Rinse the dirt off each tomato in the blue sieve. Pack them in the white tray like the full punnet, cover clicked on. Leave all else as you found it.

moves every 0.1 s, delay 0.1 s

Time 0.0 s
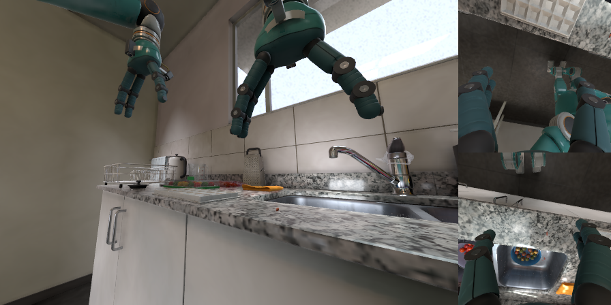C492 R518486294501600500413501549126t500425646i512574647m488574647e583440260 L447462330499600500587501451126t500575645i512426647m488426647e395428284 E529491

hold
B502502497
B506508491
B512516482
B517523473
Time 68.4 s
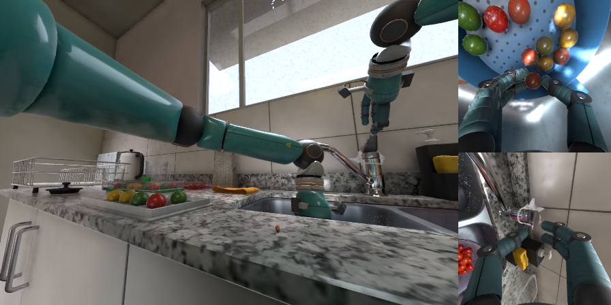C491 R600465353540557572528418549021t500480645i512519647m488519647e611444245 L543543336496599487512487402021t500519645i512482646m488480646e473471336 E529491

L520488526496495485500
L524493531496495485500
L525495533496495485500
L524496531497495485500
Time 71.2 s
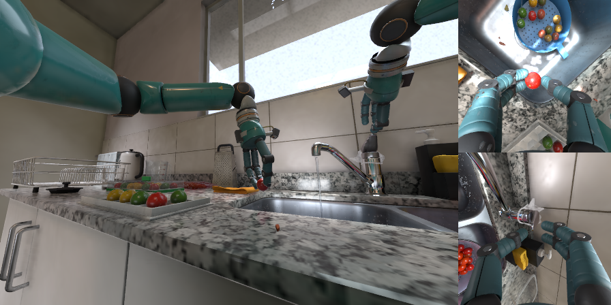C491 R600465353540557572528418549021t500480645i512519647m488519647e611444246 L518500343519598492524487404020t500518645i512482646m488480647e434453335 E529491

L454489481503500507500
L453495481502500507500
L455501482502499507500
L459506484502499507500
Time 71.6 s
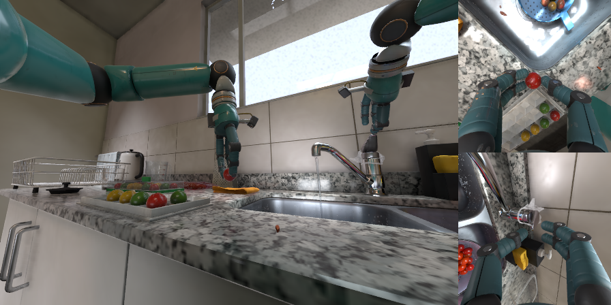C491 R600465353540557572528418549021t500480645i512519647m488519647e611444245 L495496334507600497525495403020t500518645i512482646m488480647e416449328 E529491

L468508487502500505500
L478508491501500504500t500495499m500505499
L489506496t500496499i500502500m500504499
L497503499500500501500
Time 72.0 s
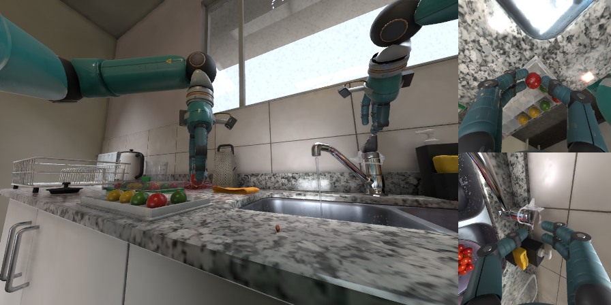C491 R600465353540557572528418549021t500480645i512519647m488519647e612444245 L483499329500600500526500404020t500518645i512482646m488480647e409451324 E529491

hold
Li500502499
hold
L501502500
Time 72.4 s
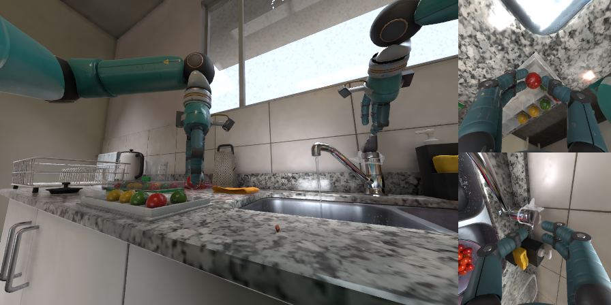C491 R600465353540557572528418549021t500480645i512519647m488519647e611444245 L483500329500600500526500403020t500519645i512482646m488480647e409451324 E529491

L501508500
L501512499
L501513499
L501510500t500498500i500501500m500502500
